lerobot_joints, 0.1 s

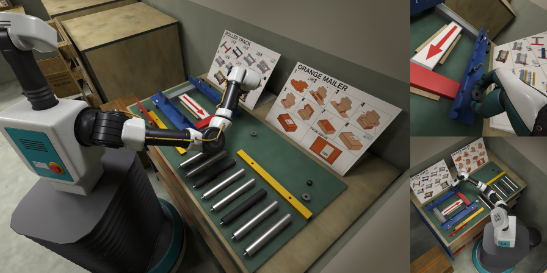R joints 43 53 80 75 -90 -41, 541 -494 64, 0 1 -100, 79 61 1, 24, tips 15 29 124, 24 68 126, 6 67 126, -10 40 66, -21 39 59. Torso joints 212. Base. Camera -329 -589 757, 66 20 -73, 22 -97 -6
{"j1.pos": 43.3, "j2.pos": 52.8, "j3.pos": 79.7, "j4.pos": 74.5, "j5.pos": -89.8, "j6.pos": -40.7, "grip.pos": 25, "thumb_x.pos": 15.1, "thumb_y.pos": 28.6, "thumb_z.pos": 124.3, "index_x.pos": 24.3, "index_y.pos": 68.5, "index_z.pos": 126.2, "middle_x.pos": 6.4, "middle_y.pos": 67.5, "middle_z.pos": 125.9, "ring_x.pos": -10.0, "ring_y.pos": 40.3, "ring_z.pos": 66.3, "little_x.pos": -21.5, "little_y.pos": 38.7, "little_z.pos": 59.1, "t1.pos": 211.9, "forward.pos": 0.0, "left.pos": 0.0, "turn_left.pos": 0.0}

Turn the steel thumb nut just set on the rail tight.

{"j1.pos": 46.5, "j2.pos": 51.7, "j3.pos": 75.1, "j4.pos": 72.4, "j5.pos": -91.2, "j6.pos": -43.8, "grip.pos": 21, "thumb_x.pos": 14.8, "thumb_y.pos": 28.2, "thumb_z.pos": 124.3, "index_x.pos": 23.6, "index_y.pos": 65.3, "index_z.pos": 125.6, "middle_x.pos": 6.4, "middle_y.pos": 61.9, "middle_z.pos": 124.4, "ring_x.pos": -10.1, "ring_y.pos": 39.9, "ring_z.pos": 65.9, "little_x.pos": -20.7, "little_y.pos": 38.8, "little_z.pos": 58.6, "t1.pos": 211.9, "forward.pos": 0.0, "left.pos": -0.1, "turn_left.pos": 0.0}
